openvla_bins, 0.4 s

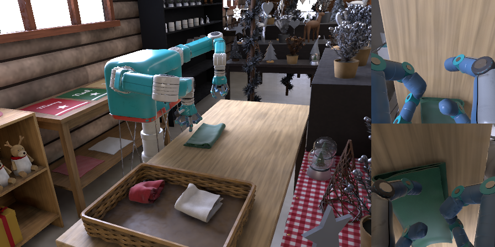R 17 19 1473, 6 89 44, -20 -43 88, 42, tips 0 -27 120, 19 0 91, 0 28 123, -19 0 91. L 197 -159 1792, 4 91 42, 93 -18 31, 37, tips 0 27 120, 19 0 91, 0 -23 123, -19 0 91. Base. Camera 1445, -7 -93 -36

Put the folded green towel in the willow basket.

144 133 121 148 203 156 85 128 128 128 128 128 128 128 128 128 128 128 128 177 101 161 118 75 102 75 128 128 128 128 128 128 128 128 128 128 128 128 128 128 128
